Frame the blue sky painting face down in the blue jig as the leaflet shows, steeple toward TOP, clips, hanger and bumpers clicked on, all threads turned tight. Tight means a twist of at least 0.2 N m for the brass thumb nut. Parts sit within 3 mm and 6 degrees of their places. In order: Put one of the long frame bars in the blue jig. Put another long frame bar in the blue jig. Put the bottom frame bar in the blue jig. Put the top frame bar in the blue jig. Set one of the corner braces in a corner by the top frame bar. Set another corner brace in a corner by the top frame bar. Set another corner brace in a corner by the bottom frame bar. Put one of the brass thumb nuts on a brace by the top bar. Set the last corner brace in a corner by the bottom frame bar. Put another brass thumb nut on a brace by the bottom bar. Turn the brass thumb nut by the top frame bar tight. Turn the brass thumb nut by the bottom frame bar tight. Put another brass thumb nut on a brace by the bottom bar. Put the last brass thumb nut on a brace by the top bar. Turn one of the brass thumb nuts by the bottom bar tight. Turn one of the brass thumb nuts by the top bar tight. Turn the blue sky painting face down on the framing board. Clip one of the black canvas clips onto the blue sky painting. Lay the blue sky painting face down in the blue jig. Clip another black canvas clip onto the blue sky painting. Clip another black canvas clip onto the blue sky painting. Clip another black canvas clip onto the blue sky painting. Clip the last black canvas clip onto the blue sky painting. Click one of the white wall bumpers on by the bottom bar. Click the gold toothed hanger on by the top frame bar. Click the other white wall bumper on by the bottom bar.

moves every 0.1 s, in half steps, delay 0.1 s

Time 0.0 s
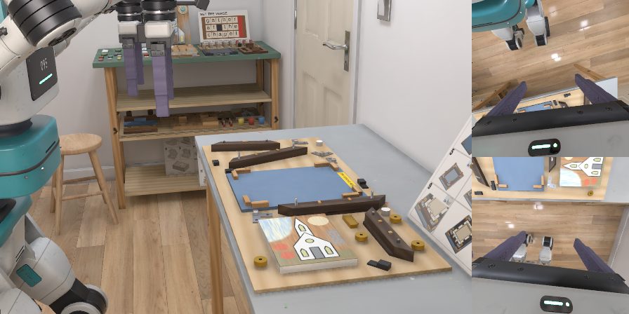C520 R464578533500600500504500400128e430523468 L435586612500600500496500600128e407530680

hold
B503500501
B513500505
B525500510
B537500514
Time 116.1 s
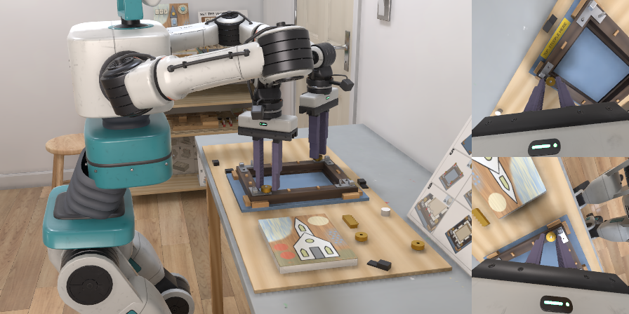C520 R518635559500600500410500544029e522545488 L554634611500600500448500414030e497554658

L499500499500398500500
L499500499500398500500
L497500497500398500500e499484496
L496500496500398500500
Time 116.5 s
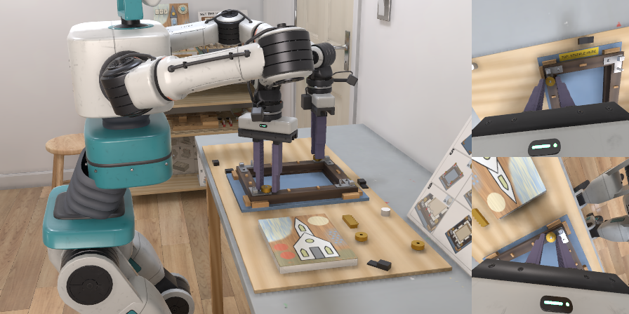C520 R518636559500600500411500545029e522545488 L554634610500600500523500403030e497553657

L497498494500402500500
L499498496500416500500
L500500494500434500500
L500506497500464500500
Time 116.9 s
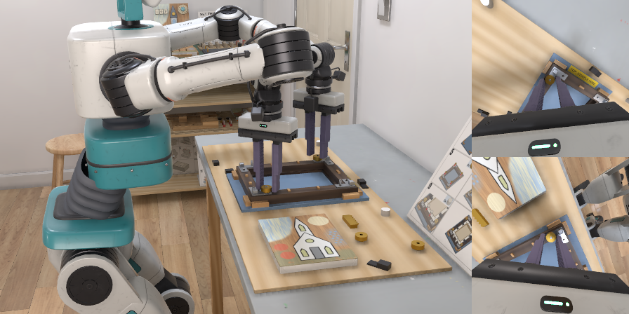C520 R518636559500600500411500545029e522545488 L553633609500600500581500441030e497550656

L500508500500488500500
L500510500
R500500500500500500470 L500510500500500500470
hold
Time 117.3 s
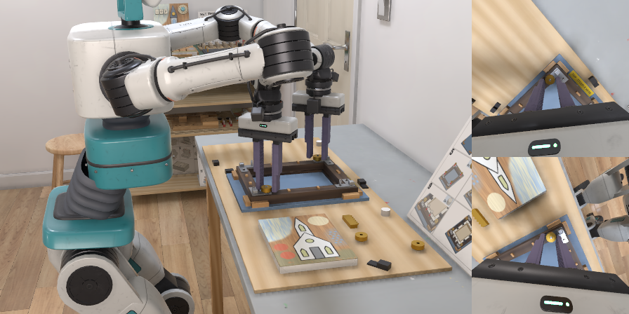C520 R518636559500600500411500545029e522545488 L553635609500600500590500456030e497550656

L500502500
hold
hold
hold
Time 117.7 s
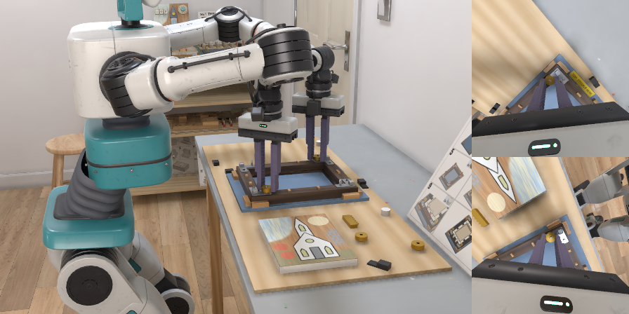C520 R518636559500600500411500545023e522545488 L553636609500600500590500456023e497550656

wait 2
R501500499500524500500 L500500500500524500500
R501500499500550500500 L499500501500550500500
R503500497500570500500e499494499 L497500503500572500500
R504500496500584500500 L497500503500586500500
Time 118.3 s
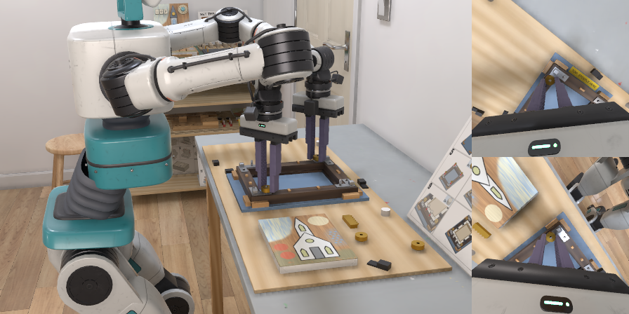C520 R518636559500600500424500566023e522545488 L553636609500600500576500435023e497551656

R504500496500592500500 L496500504500592500500
R503500494500594500500e496490499 L497500506500594500500
R501500496500594500500 L499500504500594500500
R500500494499590499500 L500500506501592499500
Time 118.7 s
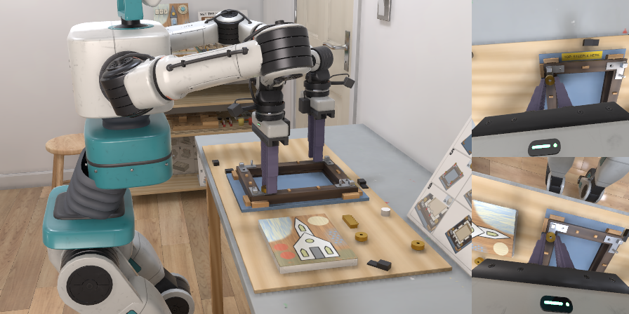C520 R519636558500600501484499599023e521544487 L552636610500600500516500401023e496553658

R500500494499578499500 L500500506501580499500
R500500494499562499500 L500500506500562500500
R500500497500536500500 L501500504500538500500
L500500503
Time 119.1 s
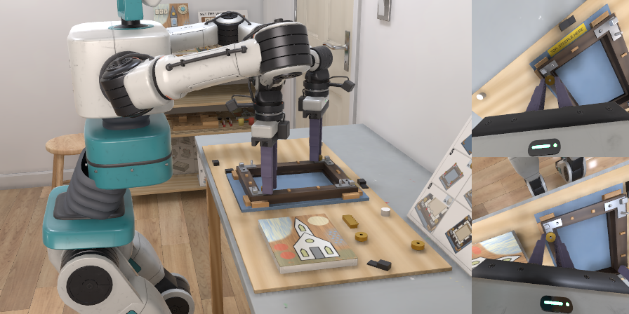C520 R518636557500600500533499594023e521543487 L552636611500600499467500406024e496554659

R500500500500506500500
hold
hold
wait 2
R500500500500504500510 L500500503503504500510
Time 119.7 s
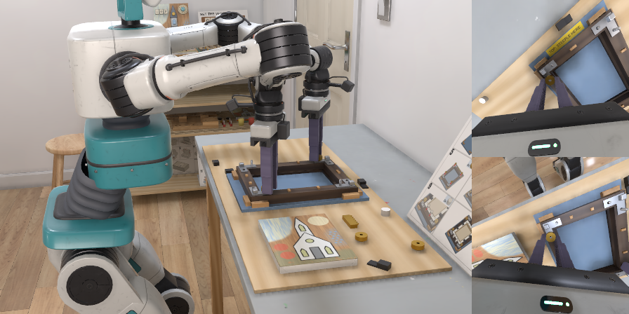C520 R518636557500600501535499594023e521543486 L552636611500600499464499407024e496554660

R500500500500504500509 L500500503503504500508
hold
L500500503500502500500
hold
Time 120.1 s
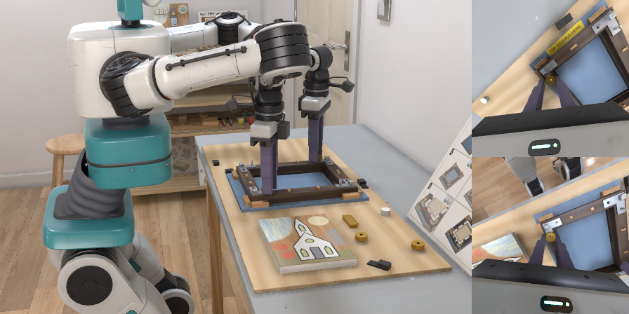C520 R518636557500600501536499593029e521543486 L552636611500600500463500407032e496554659

L500500497
R501490499 L500492497
R501474499 L500478500
R515466484500496500506 L500470506500486500500
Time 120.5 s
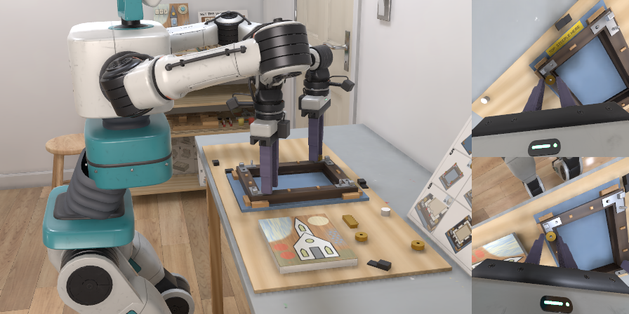C520 R519634557500600501537499593032e521543486 L552634611500600500462500407032e496554659

R542470457500488500500e475490454 L502470516500460500500
R568480432500482500500 L505478527500438500500
R581492420499480501500 L506488542500422500500
R586498414497478500500 L509494551500412500500e489486520
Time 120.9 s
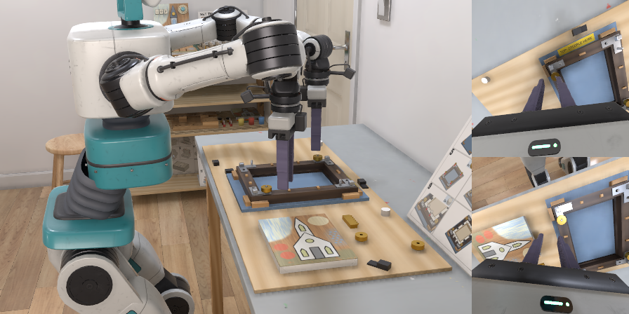C520 R529629547500600501527499596038e516541477 L553629615500600500496500400032e495551661

R588500412499476499500 L508498549500410500500e490484516
R588500410499476499500 L506500545500412500500
R586502411499476499500 L506500545500412500500
R584504417499476499500 L508500547500412500500
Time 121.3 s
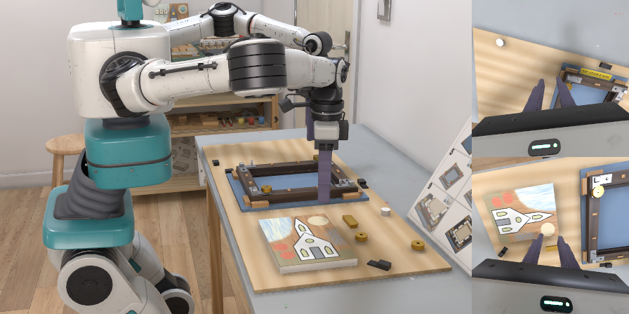C520 R548629527499600500510500599038e509546466 L555628626501600500559500420032e492548666

R577510424499478499500e496508493 L508500544500414500500
R559520443499484499500 L506500540501422501500
R531532471 L503500534499434501500
R511536491 L503500523500452500500
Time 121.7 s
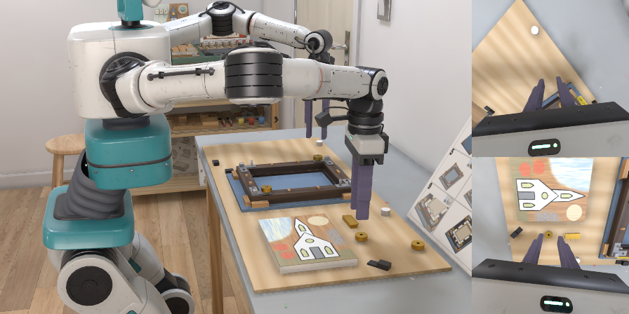C520 R563632512499600500497500600038e508549463 L556628635500600500595500469032e491548669

R503528500 L503500517500470500500
R501516501 L503500508500484500500
hold
hold
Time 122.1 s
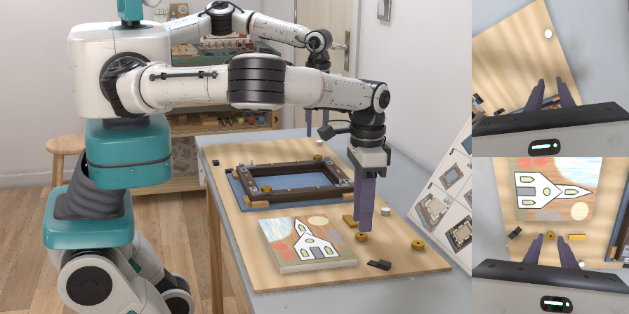C520 R563637512500600500497500600038e509551464 L557628638500600500599500489032e490547670

hold
R500500500
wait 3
R500514500501498501500
R500530500
R500532500
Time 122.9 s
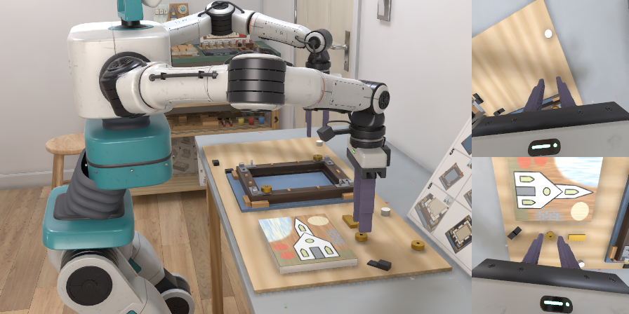C520 R563638512500600500496500600038e509552464 L557628638500600500599500489032e490547670

R500522500
R500510500
R500504500
hold
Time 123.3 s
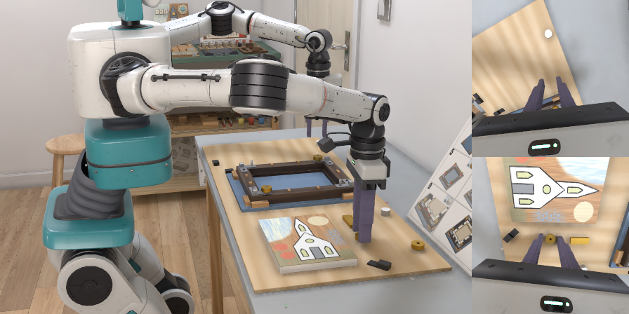C520 R563643512499600500496500600038e510553464 L557628638500600500599500489032e490547670

R500500500500500500462
hold
hold
hold
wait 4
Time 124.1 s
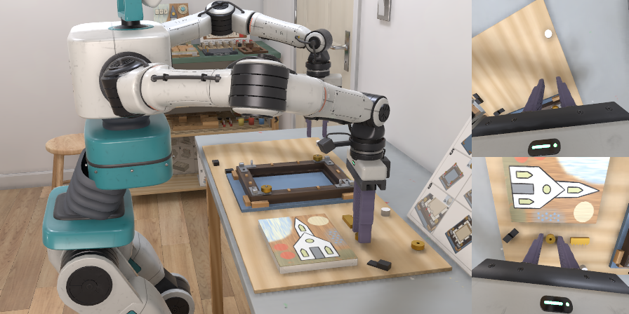C520 R563643512499600500496500600026e510554464 L557628638500600500599500489032e490547670

hold
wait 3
R500482500
R499462501
R499438504
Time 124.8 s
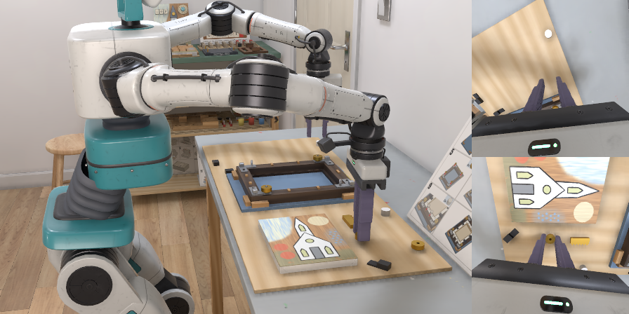C520 R563642512499600500496500600024e510553464 L557629638500600500599500489032e490547670

R493426510
R479438533
R466464559e507474515
R452484581500498500500e517476528
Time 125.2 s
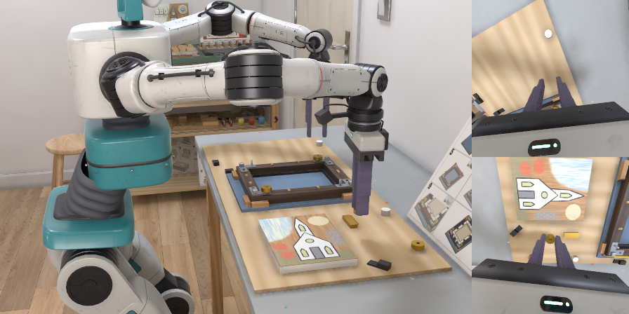C520 R561628515500600501496499600024e508549463 L557628638500600500599500489032e490547670

R445494594500496500500e523482536
R441500598e528486543
R439500600501498501500e529484550
R439500600501498501500
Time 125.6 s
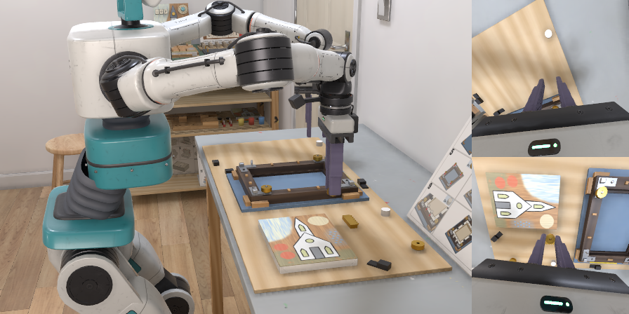C520 R550626535500600500494500600024e513544471 L557629638500600500599500489032e490547670

R439500600
R439500600501498501500
R439500600501496501500
R442500600e523484589
